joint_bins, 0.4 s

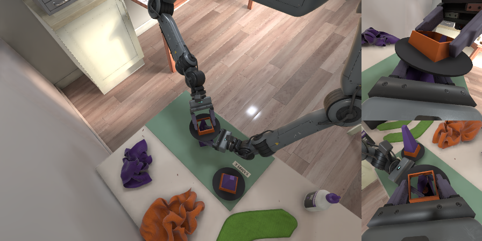R joints 31 36 -85 101 -3 -25 -136, 395 24 144, 42 64 -64, 84 -54 0, 71. L joints 20 26 -72 57 -4 48 -157, 408 30 80, 31 -95 -10, -95 -31 0, 59. Torso joints 674. Base. Camera 677 277 892, -26 -41 -87, -71 70 -11

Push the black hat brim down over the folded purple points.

128 128 128 128 128 128 128 183 128 128 128 128 128 128 128 243 128 128 128 128
